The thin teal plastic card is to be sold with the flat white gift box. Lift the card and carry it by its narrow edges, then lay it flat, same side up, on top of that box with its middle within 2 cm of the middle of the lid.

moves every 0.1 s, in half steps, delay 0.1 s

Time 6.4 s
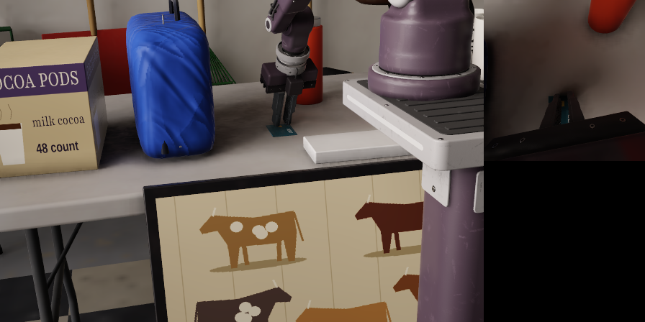C521 R516608599488591539595500531015e531516519

hold
hold
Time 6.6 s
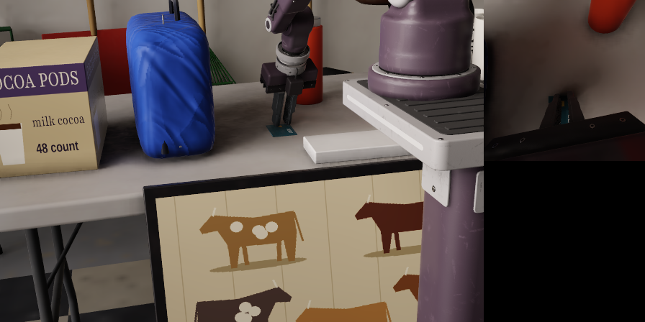C521 R516608599488591539595500531015e531516519

hold
hold
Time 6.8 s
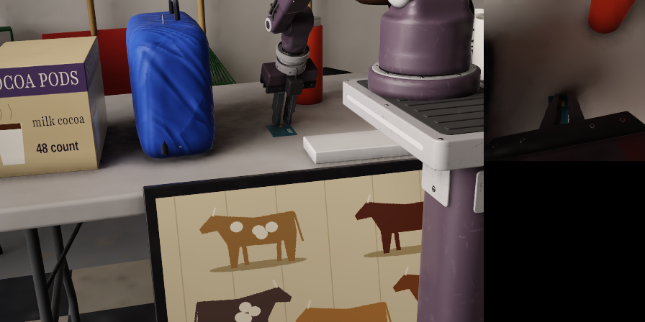C521 R516608599488591539595500531015e531516519

hold
R496510485497506500500
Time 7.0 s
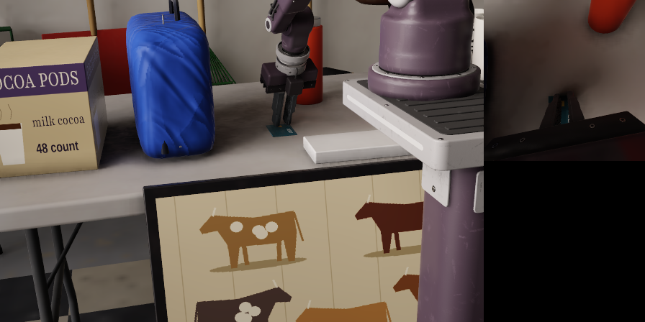C521 R516608599488591539595500531015e531516519

R492510469497512500500
R487510445497516500500
